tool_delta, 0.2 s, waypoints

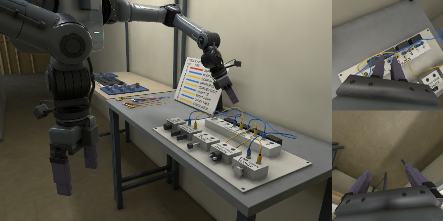R -184 298 477, 0 100 0, 23 0 97, 94. L 306 286 1080, 53 84 -7, -13 0 -99, 22. Base. Camera 456, 0 30 95, 100 -1 0

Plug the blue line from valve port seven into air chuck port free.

R500500500500500500500 L482465487495483509500 B500500500
